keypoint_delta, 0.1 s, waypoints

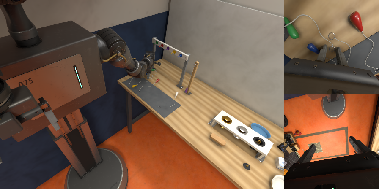R -244 325 172, 0 100 0, 72 0 69, 110. L 87 873 1103, 0 100 0, -16 0 -99, 30. Base. Camera 883, 2 71 71, 100 -3 0

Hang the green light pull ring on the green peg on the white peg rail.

R500500500 L500500500501500506499500494 B500500499
